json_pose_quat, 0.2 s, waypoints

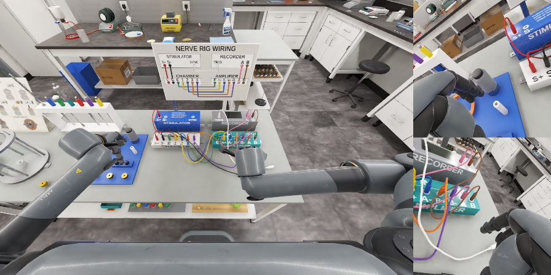R 402 -171 125, 0 1 -100, 74 -67 -1, 69, tips 17 -11 122, 29 105 124, 6 44 75, -13 40 67. L 461 367 142, 0 -1 -100, -95 -32 0, 96, tips 17 12 122, 29 -103 125, 6 -106 125, -13 -41 66. Base. Head 0 52. Camera 125 1 661, 62 0 -79, 0 -100 0
{"right": {"position": [0.402, -0.171, 0.125], "rotation": [0.003, -0.914, -0.405, -0.001], "gripper": 0.069, "thumb": [0.017, -0.011, 0.122], "index": [0.029, 0.105, 0.124], "middle": [0.006, 0.044, 0.075], "ring": [-0.013, 0.040, 0.067]}, "left": {"position": [0.461, 0.367, 0.142], "rotation": [0.005, 0.813, -0.582, 0.003], "gripper": 0.096, "thumb": [0.017, 0.012, 0.122], "index": [0.029, -0.103, 0.125], "middle": [0.006, -0.106, 0.125], "ring": [-0.013, -0.041, 0.066]}, "base": [0.000, 0.000, 0.000], "head": [0.000, 0.907]}

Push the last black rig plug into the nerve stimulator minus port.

{"right": {"position": [0.409, -0.171, 0.117], "gripper": 0.049, "thumb": [0.017, 0.005, 0.119], "index": [0.028, 0.094, 0.125], "middle": [0.006, 0.043, 0.076]}, "left": {"position": [0.471, 0.330, 0.148], "rotation": [0.004, 0.815, -0.579, 0.000], "gripper": 0.077, "thumb": [0.017, -0.002, 0.123], "index": [0.028, -0.092, 0.125], "middle": [0.006, -0.095, 0.124]}, "head": [0.004, 0.906]}
